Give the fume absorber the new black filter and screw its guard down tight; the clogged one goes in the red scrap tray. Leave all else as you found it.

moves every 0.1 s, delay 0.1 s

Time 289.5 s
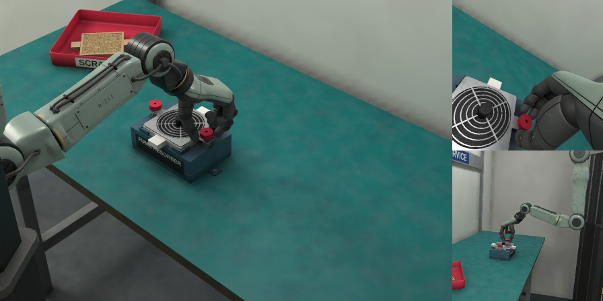C539 R487722541500600499583500556031t519531648i531581650m508581650r487549580e401678463

R500500500500473500500
R500500500500472501500
R501500500500472501500
R501500500500470500500
R500500499500468500500
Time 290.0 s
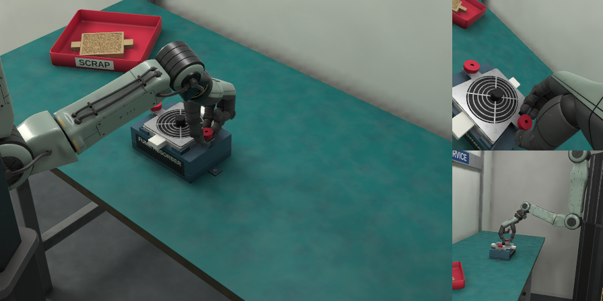C539 R487722541500600499543501590031t519531648i531581650m508581650r487549580e405678467

R501500500500465500500
R501500500500462501500
R501500500500460501500
R501500500499459501500
R501500500499459501500
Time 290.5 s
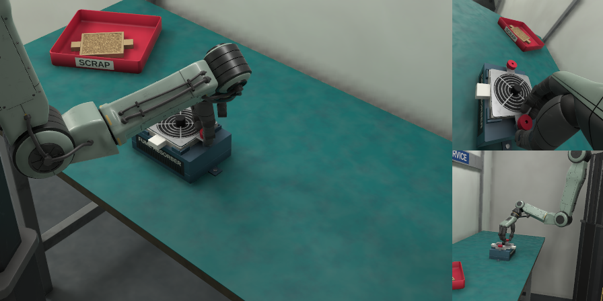C539 R487722541501600500474500597031t519531648i531581650m508581650r487549580e421677475

R501500500499458501500
R500500500499462500500
R500499500499478500500
R500499501499493501500
R499500500
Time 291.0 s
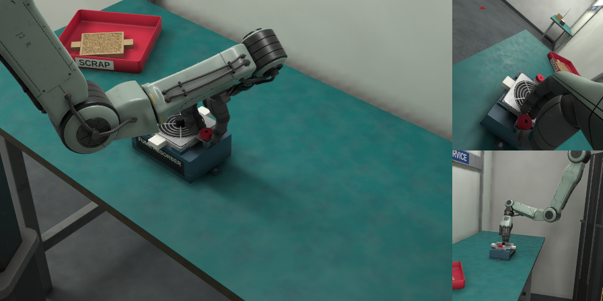C539 R488722541500600500425500566031t519531648i531581650m508581650r487549580e438672485

hold
Rt500501501i500498500m500497500
R501500500500501500500t500504501i500495500m500494500
R500500500500503500500i500495500
R500500500500508500500t500506500i500494500m500495500
